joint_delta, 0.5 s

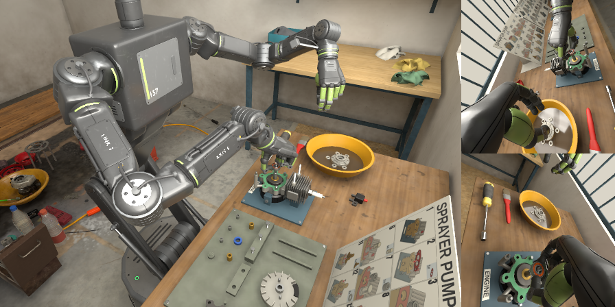R joints 60 25 -69 106 54 -69 19, 450 30 929, -1 0 -100, 57 82 -1, 12, tips 17 28 107, 18 65 108, 6 45 63, -10 42 56, -22 42 51. L joints 49 52 -25 95 87 -88 -33, 493 282 1032, 2 -1 -100, -48 87 -2, 26, tips 15 -26 124, 23 -67 125, 6 -67 125, -10 -40 66, -21 -39 60. Torso joints 449. Base. Camera 662 -599 1476, -40 69 -60, 87 49 -2

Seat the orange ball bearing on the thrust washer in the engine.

R485500492493486515496488t499504498i501493497m500500500r500501499l500500500 L500500500500500500500501t500501501i500500500m500499500r500500499l500500500 B500500500
